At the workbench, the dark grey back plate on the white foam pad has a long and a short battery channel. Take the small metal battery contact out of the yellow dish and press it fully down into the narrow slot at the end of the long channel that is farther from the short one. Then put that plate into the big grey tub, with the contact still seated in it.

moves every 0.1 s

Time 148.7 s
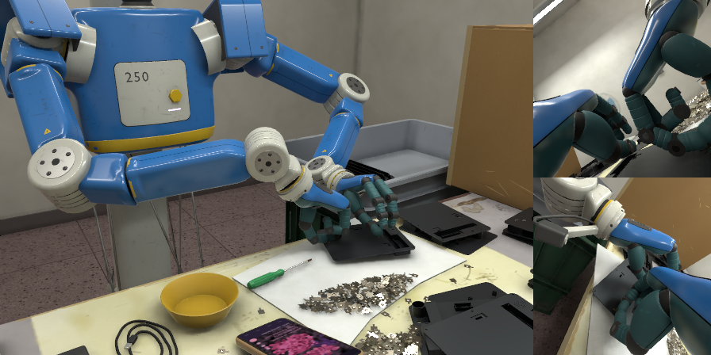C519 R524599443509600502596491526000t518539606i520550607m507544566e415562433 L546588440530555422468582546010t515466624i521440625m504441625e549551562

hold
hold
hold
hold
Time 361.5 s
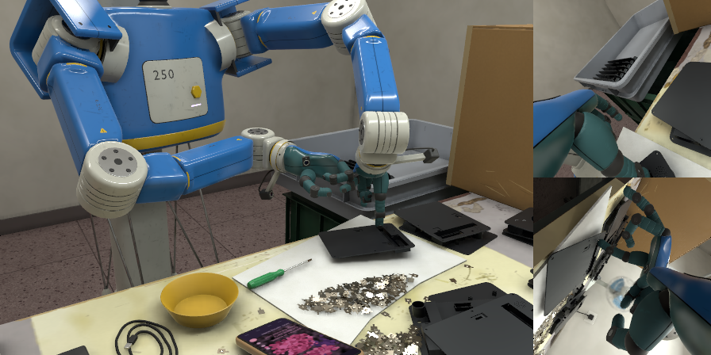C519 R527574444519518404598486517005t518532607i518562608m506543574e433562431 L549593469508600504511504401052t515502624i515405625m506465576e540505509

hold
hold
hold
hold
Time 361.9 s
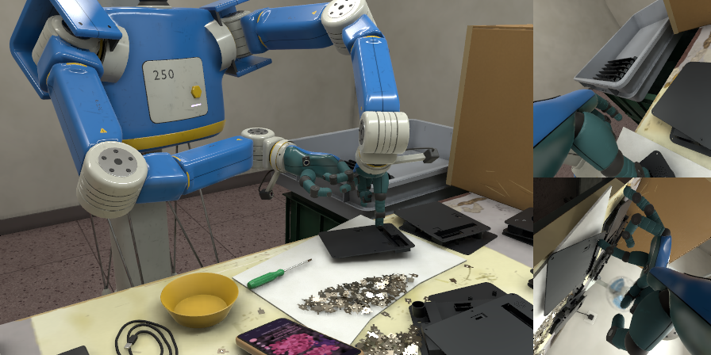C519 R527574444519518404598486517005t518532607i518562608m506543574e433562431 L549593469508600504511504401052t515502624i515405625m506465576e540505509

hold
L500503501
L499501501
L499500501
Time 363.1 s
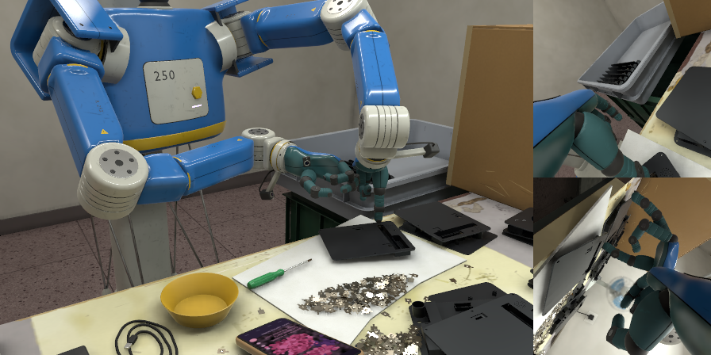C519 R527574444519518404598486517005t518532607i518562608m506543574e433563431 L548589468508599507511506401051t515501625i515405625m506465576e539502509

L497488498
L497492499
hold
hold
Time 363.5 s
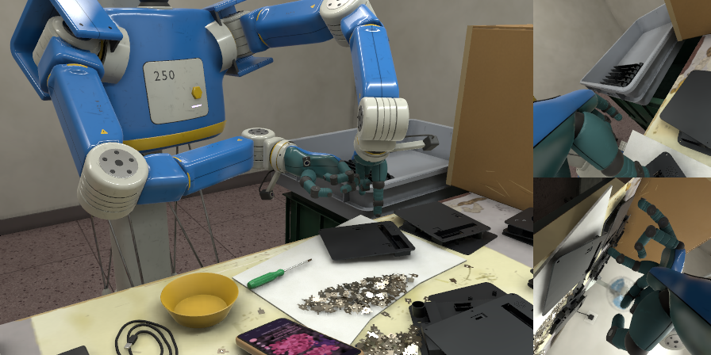C519 R527574444519518404598486517005t518532607i518562608m506543574e433563431 L547586468508599507511506401051t515501625i515405625m506465576e539500509

hold
hold
hold
hold
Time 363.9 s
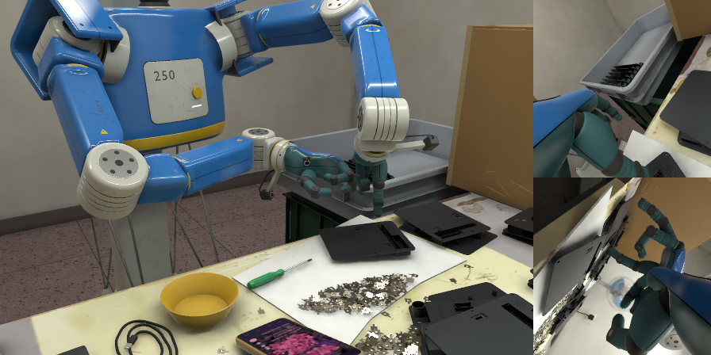C519 R527574444519518404598486517005t518532607i518562608m506543574e433563431 L547586468508599507511506401051t515501625i515405625m506465576e539500509

hold
hold
hold
hold
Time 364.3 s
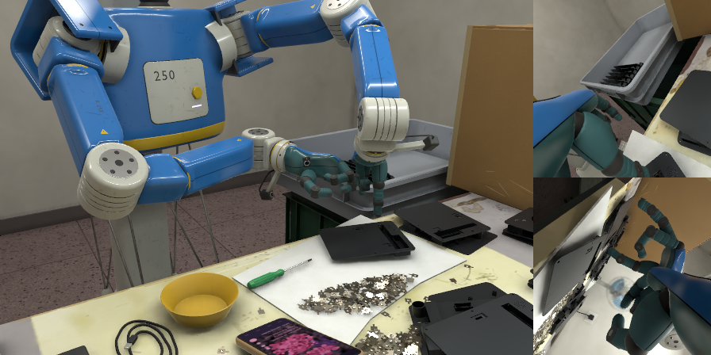C519 R527574444519518404598486517005t518532607i518562608m506543574e433563431 L547586468508599507511506401051t515501625i515405625m506465576e539500509

hold
hold
hold
hold
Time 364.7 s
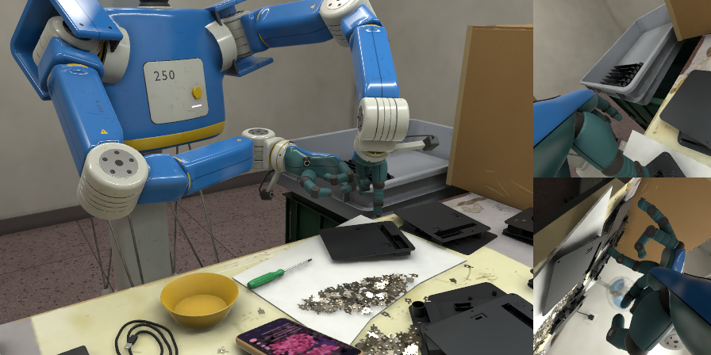C519 R527574444519518404598486517005t518532607i518562608m506543574e433563431 L547586468508599507511506401051t515501625i515405625m506465576e539500509

hold
hold
hold
hold
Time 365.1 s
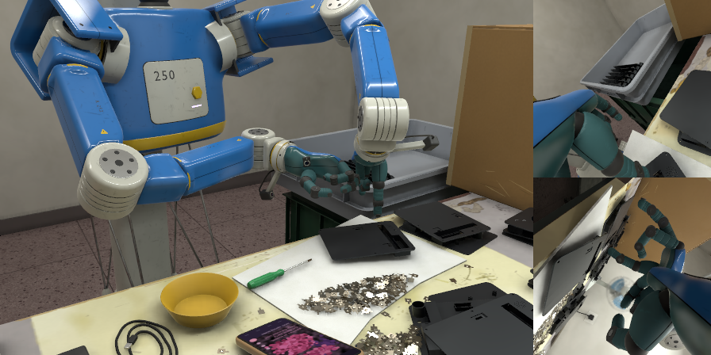C519 R527574444519518404598486517005t518532607i518562608m506543574e433563431 L547586468508599507511506401051t515501625i515405625m506465576e539500509

hold
hold
hold
hold
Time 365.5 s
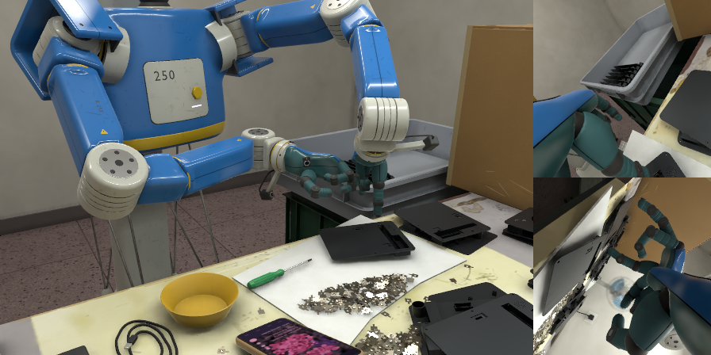C519 R527574444519518404598486517005t518532607i518562608m506543574e433563431 L547586468508599507511506401051t515501625i515405625m506465576e539500509

hold
hold
hold
hold
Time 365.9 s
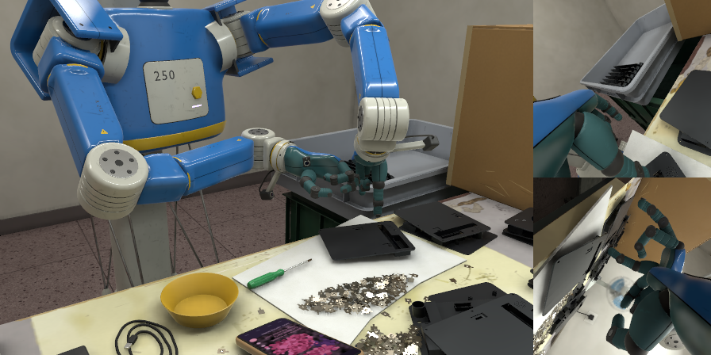C519 R527574444519518404598486517005t518532607i518562608m506543574e433563431 L547586468508599507511506401051t515501625i515405625m506465576e539500509

hold
hold
hold
hold
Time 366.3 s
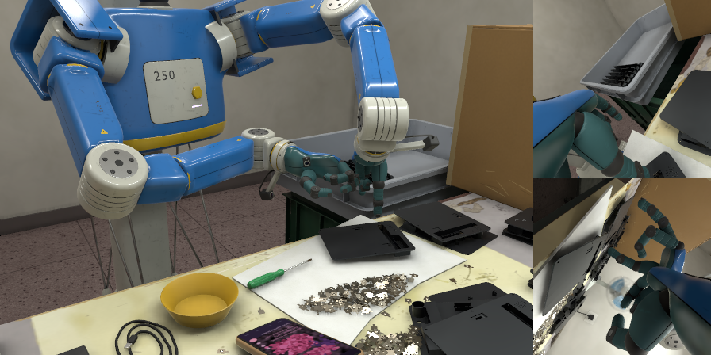C519 R527574444519518404598486517005t518532607i518562608m506543574e433563431 L547586468508599507511506401051t515501625i515405625m506465576e539500509

hold
L500500500t501494498i500508494m501491498
L501502499t501490492i500511490
L501503499t501491496i500506499
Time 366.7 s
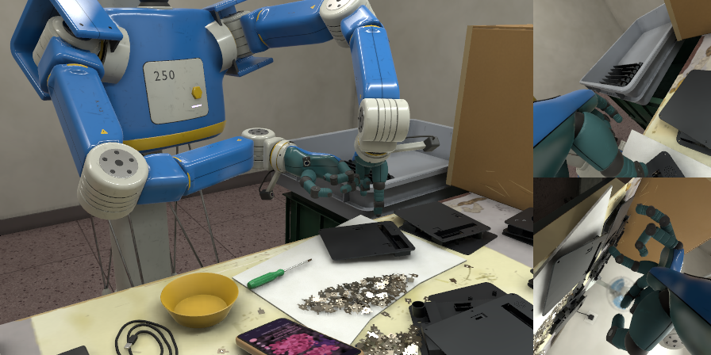C519 R527574444519518404598486517005t518532607i518562608m506543574e433563431 L548587467508599507511506401043t516495622i515414620m506458574e538501509

L501503499t500487500i501511501m500499498
L501503499t499500499i500501497m499500500
L501503499t499499497i500500499
L501503499t500493496i500505500m500500498
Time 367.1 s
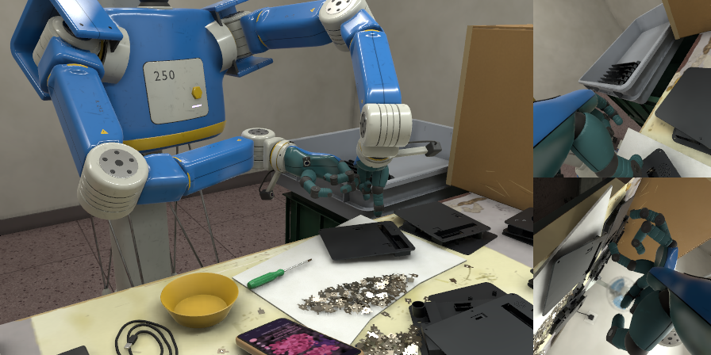C519 R527574444519518404598486517005t518532607i518562608m506543574e433563431 L548589467508599507511506401036t515489619i515418619m506457574e538503508

L501503499t500500497i500499499m500499500
L501503499t501496500i501506497m500500499
L501502500t501491500i501510496m500500497
L501501500t500504499i500495500m500500501
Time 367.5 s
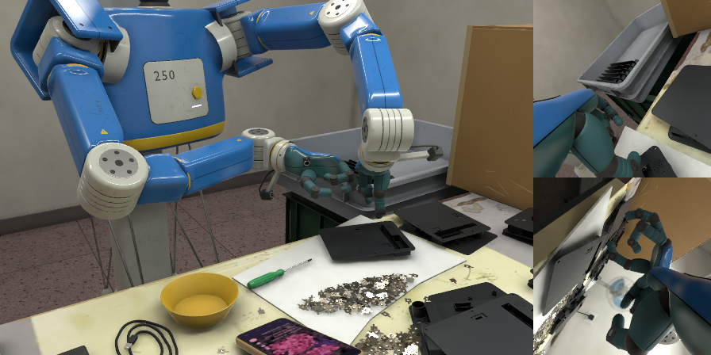C519 R527574444519518404598486517005t518532607i518562608m506543574e433563431 L549591466508599507511506401026t516482618i516425617m506457572e538504507

Lt500502499i500497500m500500501
Lt500498499i500501500m500500498
Lt499505500i499496500m500500501
Lt500502500i500498500m500500501
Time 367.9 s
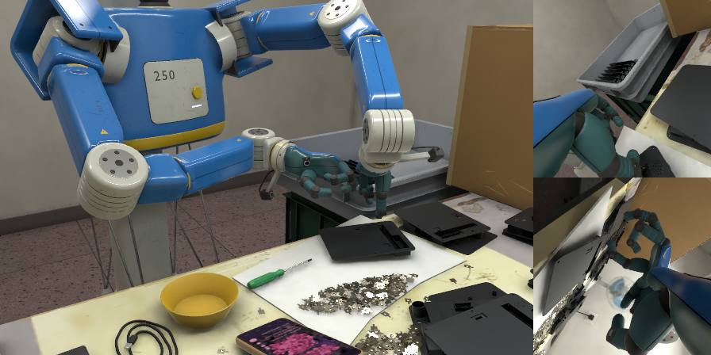C519 R527574444519518404598486517005t518532607i518562608m506543574e433563431 L549591466508599507511506401028t515483617i516423617m506457571e538505507

Lt500499499i500502499m500500498
Lt501495499
Li500503499
Lt500499500m500500497
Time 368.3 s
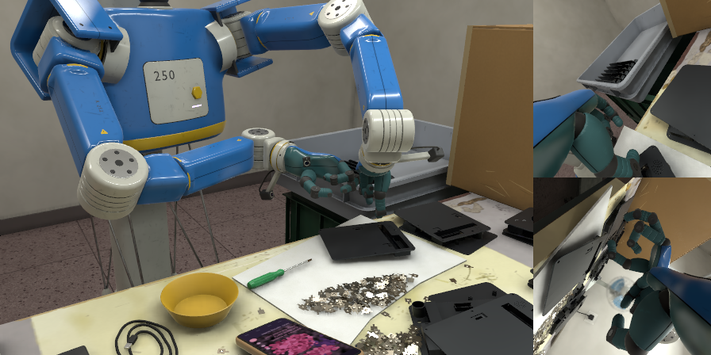C519 R527574444519518404598486517005t518532607i518562608m506543574e433563431 L549591466508599507511506401026t516482616i516425616m506457570e538505507

Lt499509498i499491499m500500505
hold
hold
Lt500502500i500498500
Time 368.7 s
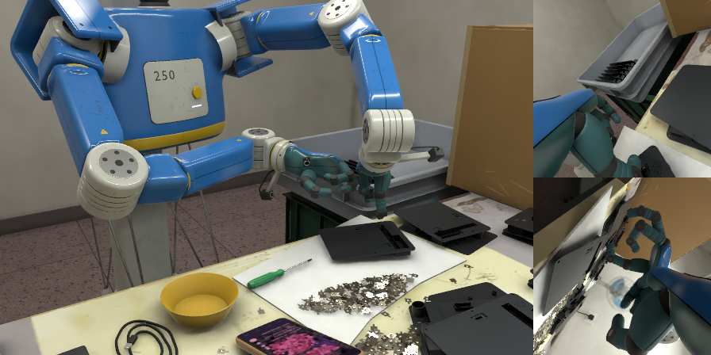C519 R527574444519518404598486517005t518532607i518562608m506543574e433563431 L549591466508599507511506401038t515490614i515416616m506457574e538505507

hold
Lm500502500
Lm500507498
Lm500507499
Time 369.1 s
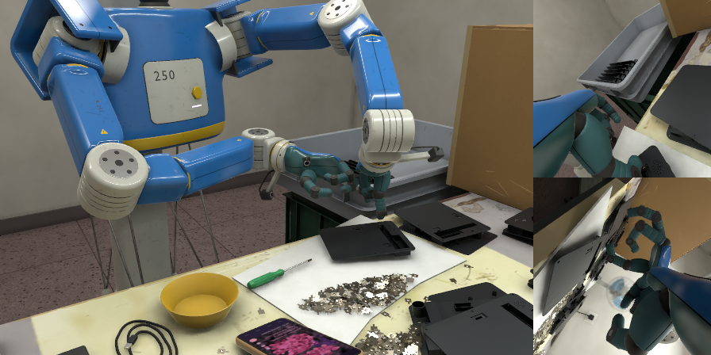C519 R527574444519518404598486517005t518532607i518562608m506543574e433563431 L549591466508599507511506401037t515490615i515416616m506459574e538505507

Lm500505500
Lm500503502
Lm500502502
hold
